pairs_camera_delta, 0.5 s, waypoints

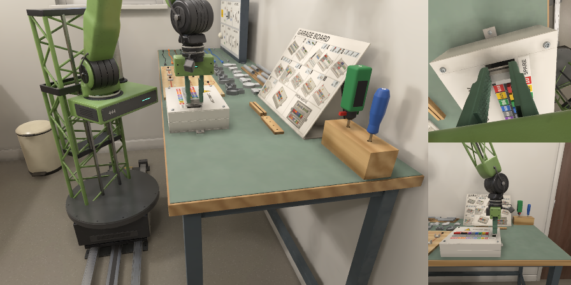R -59 -123 903, 0 89 45, -98 8 -16, 27. Base. Camera 377, 0 -90 -45

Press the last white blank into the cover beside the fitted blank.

position x=-1 y=+17 z=+8 rotation rx=-0.4 ry=-0.6 rz=+0.0 grip=-7 | base forward=+0 left=+0 turn_left=+0.0
